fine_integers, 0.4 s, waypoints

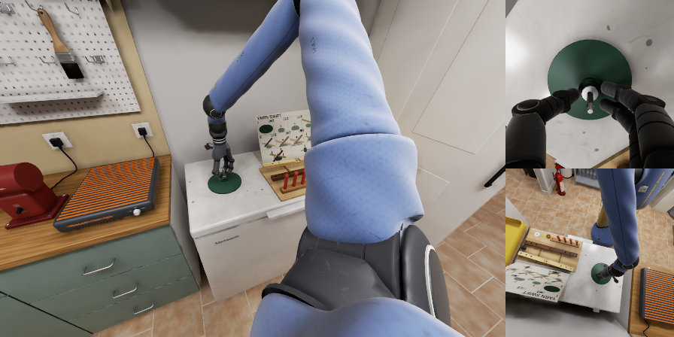R 688 -496 63, 0 -1 -100, 28 -96 1, 34, tips 0 -29 176, 15 27 178, -15 28 178. Base. Head -49 35. Camera 114 -72 589, 54 -61 -58, -75 -66 0
68752,-49624,6250,31032,4480,-48,3382,0,-2856,17617,1517,2742,17785,-1517,2809,17756,0,0,0,-8476,6119

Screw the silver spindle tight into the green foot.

68761,-49627,6220,31059,4418,-55,2595,0,-2456,17617,1517,2342,17785,-1517,2409,17756,-5,1,1,-8473,6120
